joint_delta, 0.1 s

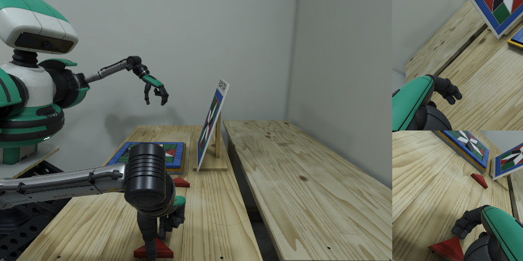R joints 65 58 -36 68 102 -98 -84, 537 -388 820, -1 0 -100, 2 100 0, 42, tips 15 19 125, 24 76 125, 6 76 126, -10 40 66, -21 39 59. L joints 124 112 -90 124 93 -73 3, 409 430 954, 0 0 -100, -98 17 0, 60, tips 15 -9 124, 24 -84 125, 7 -85 126, -10 -40 66, -21 -39 59. Torso joints 156. Base. Camera 616 -785 1155, -1 96 -27, 100 1 0

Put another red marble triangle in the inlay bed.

R497499500499499503497500t500500500i500500500m500500500r500500500l500500500 L500500500500500500500499t500500500i500500500m500500500r500500500l500500499 B500500500
